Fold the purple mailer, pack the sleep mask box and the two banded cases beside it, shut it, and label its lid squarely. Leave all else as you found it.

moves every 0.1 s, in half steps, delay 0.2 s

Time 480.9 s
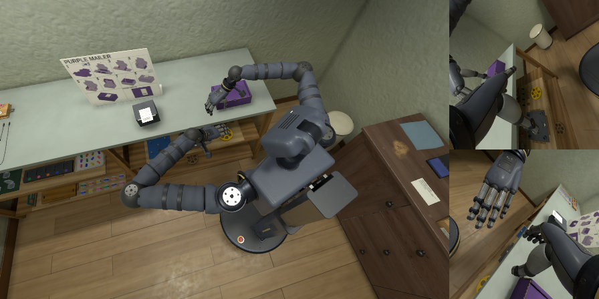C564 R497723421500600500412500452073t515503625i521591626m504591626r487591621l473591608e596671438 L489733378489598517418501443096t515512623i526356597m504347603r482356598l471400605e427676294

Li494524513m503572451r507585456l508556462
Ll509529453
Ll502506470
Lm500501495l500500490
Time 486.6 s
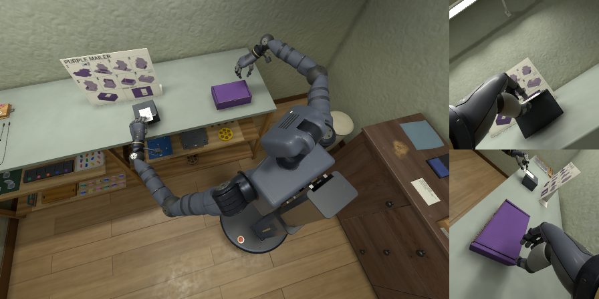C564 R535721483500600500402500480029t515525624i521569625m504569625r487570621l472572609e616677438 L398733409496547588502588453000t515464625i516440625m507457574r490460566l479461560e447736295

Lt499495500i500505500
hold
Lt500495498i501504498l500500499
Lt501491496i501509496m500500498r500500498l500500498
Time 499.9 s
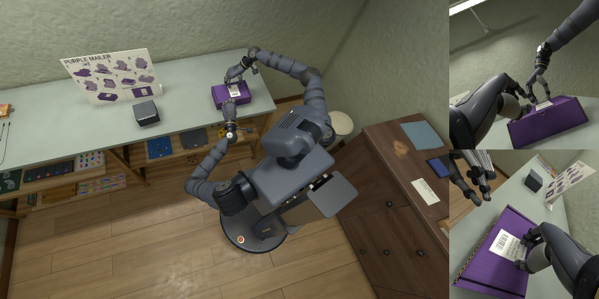C564 R519731474500600500402500480036t514519625i521569625m504571626r487570621l472572609e608680439 L518725436509542590515589457005t515468624i516438625m506457574r490460566l479461560e467747322

R503496501t500502500
R508488479t500502500e520486499
R515488438e553476495
R519502429e555486494
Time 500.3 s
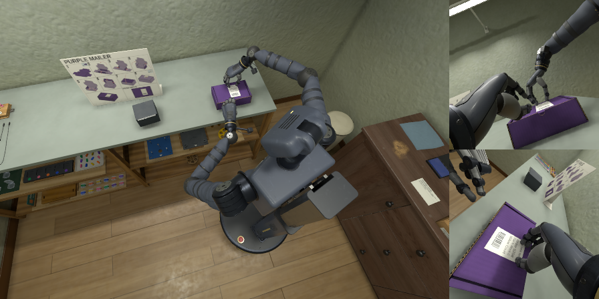C564 R519732476500600500402500480030t515524624i521569625m504569625r487570621l472572609e606681439 L518725436509542590515589457005t515468624i516438625m506457574r490460566l479461560e467747322

R512518461 L501498497
hold
R499496503
R502484490
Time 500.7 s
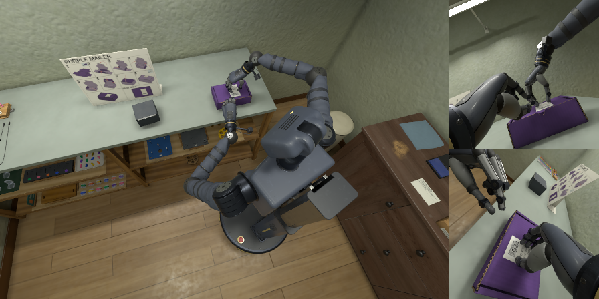C564 R522733465500600500402500480029t515525624i521569625m504569625r487570621l472572609e615679438 L518725436509542590515589457005t515468624i516438625m506457574r490460566l479461560e467747323

R509484472
R510500469
R505522482
R500526496
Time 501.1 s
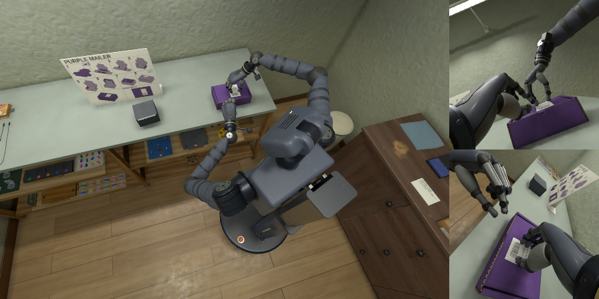C564 R522731462500600500402500480029t515525624i521569625m504569625r487570621l472572609e617678437 L518725436509542590515589457005t515468624i516438625m506457574r490460566l479461560e467747323

R500516500
hold
hold
hold
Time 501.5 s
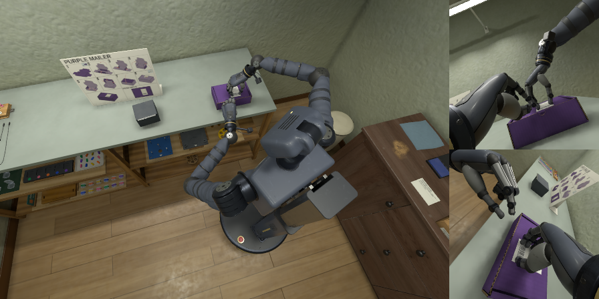C564 R523733460500600500402500480029t515525624i521569625m504569625r487570621l472572609e619679437 L518725436509542590515589457005t515468624i516438625m506457574r490460566l479461560e467747322

R501492502t500490500i500510500m500511501r500509500l500509500
R504470503t500485500i500514500m500515501r500511500l500510500
R519446513t500488500i500510500m500512500l500509500
R543434520t500496500i500503500m500503500e530476493
R562434528e541472487
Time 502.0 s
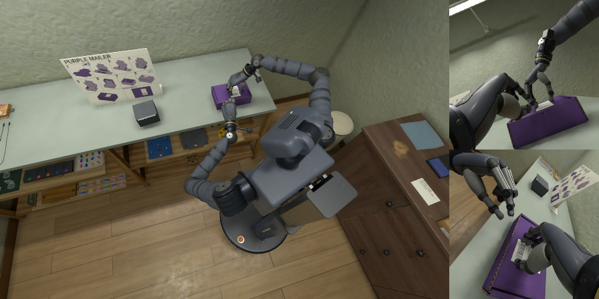C564 R523731460500600500402500480046t515517624i521578625m504578626r487577622l472579609e619678437 L518725436509543590515589457005t515468624i516438625m506457574r490460566l479461560e467747322

R573442532i500499500m500498500
R580454528t500501500
R577462523
R551480514
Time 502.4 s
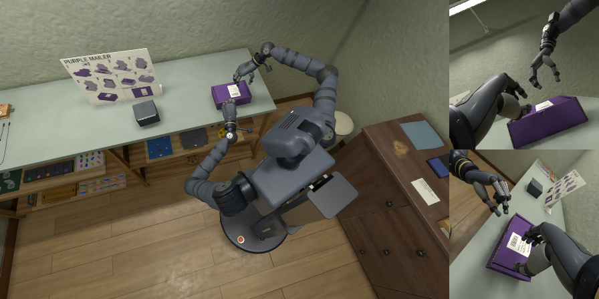C564 R536717466500600500402500480053t515513624i521581625m504581626r487580621l472583609e627674435 L518725436509542590515589457005t515468624i516438625m506457574r490460566l479461560e467747322

hold
hold
hold
R529492495t500496500i500504500m500504500r500505500l500504500 L482488484t500504500i500496500
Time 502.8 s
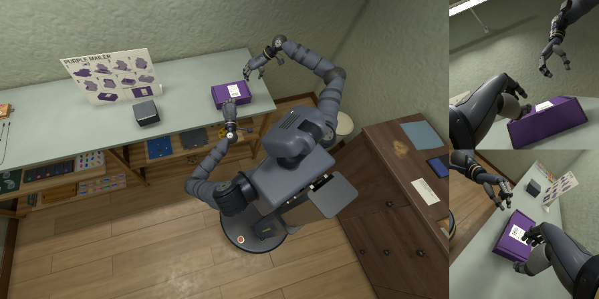C564 R547712469499600500402499480052t515513624i521580625m504581626r487580621l472583609e634673432 L518725436509542590515589457005t515468624i516438625m506457574r490460566l479461560e467747322

R558484488t500495500i500505500m500505500r500506500l501503500 L463476469t500513500i500488500
R568480485l501503500 L455472462t500515500i499485500
R566480486l500502500 L455474462
R566482486 L454474464
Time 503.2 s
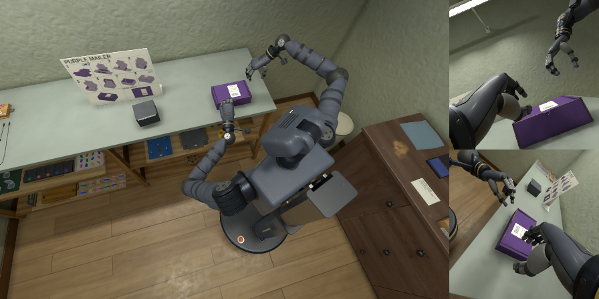C564 R553710468500600500402500480058t515510624i521584625m504584626r487584622l472586609e639674430 L514723433509542590515589457012t515473625i516434625m506457574r490460566l479461560e463745319

R560484487 L458476467t500502500
R539488493 L474484479
L490494494
hold
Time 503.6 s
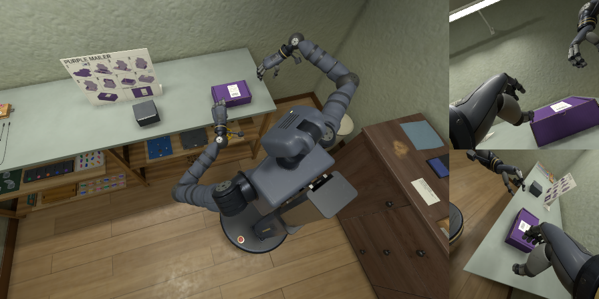C564 R567706465500600500402500480062t515508624i521585625m504585626r487586621l472588609e649675424 L504717425509542590515589457029t515483625i515422625m506457574r490460566l479461560e453740311

hold
hold
hold
R501498497 L501498497
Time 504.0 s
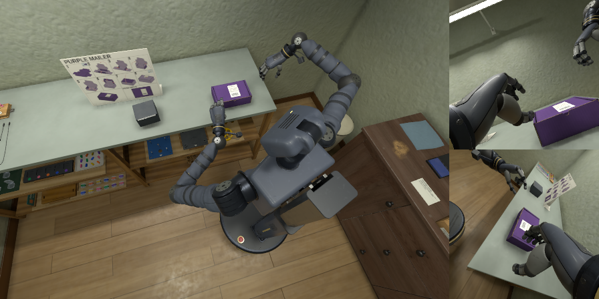C564 R568706465500600500402500480062t515508624i521585625m504585626r487586621l472588609e650675424 L503716424509542590515589457029t515484625i515422625m506457574r490460566l479461560e452739310

L501498497
L501498497
hold
hold
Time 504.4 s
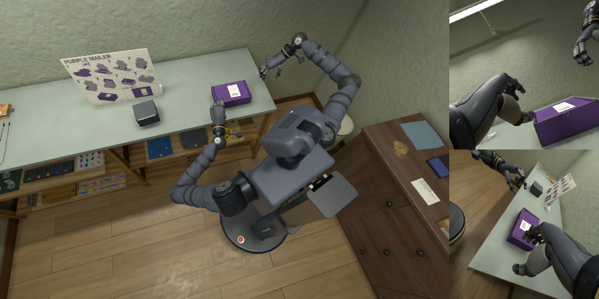C564 R569706465500600500402500480062t515508624i521585625m504585626r487586621l472588609e650675424 L503716424509542590515589457029t515484625i515422625m506457574r490460566l479461560e452739310

hold
hold
hold
hold
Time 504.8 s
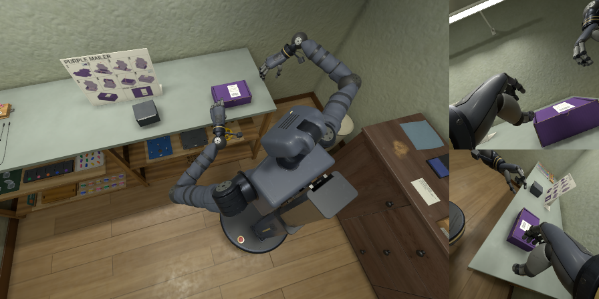C564 R569706465500600500402500480062t515508624i521585625m504585626r487586621l472588609e650675424 L503716424509542590515589457029t515484625i515422625m506457574r490460566l479461560e452739310

hold
hold
hold
hold
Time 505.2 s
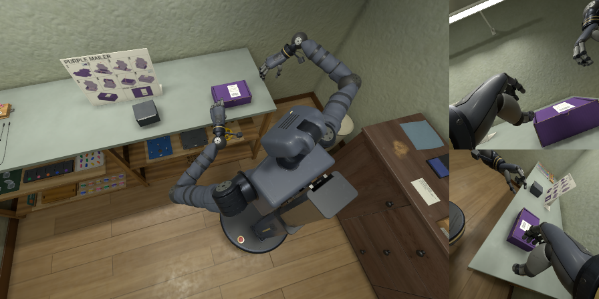C564 R569706465500600500402500480062t515508624i521585625m504585626r487586621l472588609e650675424 L503716424509542590515589457029t515484625i515422625m506457574r490460566l479461560e452739310

done
